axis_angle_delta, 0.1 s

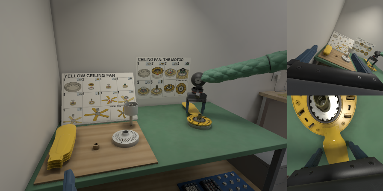R 684 -615 37, 0 -1 -100, 75 66 0, 86. L 508 285 213, 91 -41 8, -42 -89 20, 110. Base. Camera 277 292 416, 66 -69 -29, -72 -69 3

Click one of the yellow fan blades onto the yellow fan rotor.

right position: 0.0 0.0 0.1; rotation: -0.97 -0.20 -0.13 0.1
left rotation: 1.00 -0.05 0.08 0.1
base: 0.0 0.0 0.0
